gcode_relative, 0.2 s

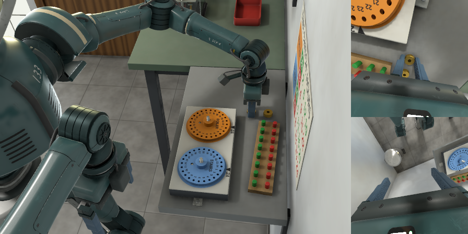R 344 -92 247, 0 0 -100, 0 100 0, 110. L 486 441 15, 0 0 -100, -19 98 0, 26. Base. Camera 653 -405 885, -31 62 -72, 93 36 -9

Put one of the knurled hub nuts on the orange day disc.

T2 G91 G1 X0.0 Y0.1 Z6.7 A0.0 B0.0 C0.0 S15.2
